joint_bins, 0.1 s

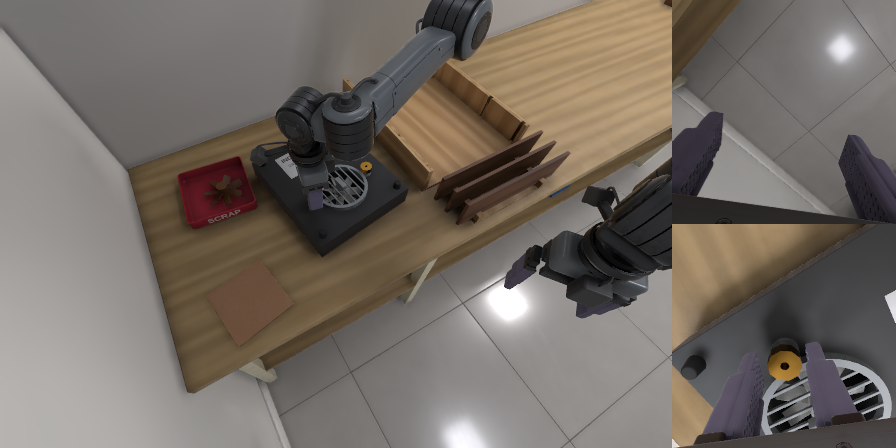R joints 15 -1 18 75 74 -84 137, 426 -404 86, 0 0 -100, -74 -67 0, 36. L joints 15 -7 -24 82 -3 -99 28, 483 35 162, 0 0 -100, 0 100 0, 94. Torso joints 639. Base. Camera 764 -181 628, -46 -23 -85, -43 90 -1

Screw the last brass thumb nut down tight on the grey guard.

119 141 113 141 123 110 130 189 128 128 128 128 128 128 128 255 128 128 128 128
